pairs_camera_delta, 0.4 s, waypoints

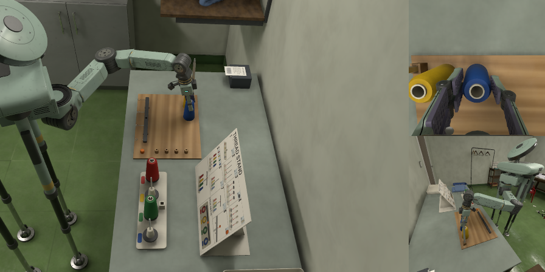R -67 -157 1855, 13 65 75, 5 75 -66, 44. Base. Camera 2187, 8 -66 -74

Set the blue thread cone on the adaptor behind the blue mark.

position x=+1 y=-13 z=-16 rotation rx=-0.1 ry=-0.1 rz=+0.0 grip=-9 | base forward=+0 left=+0 turn_left=+0.0
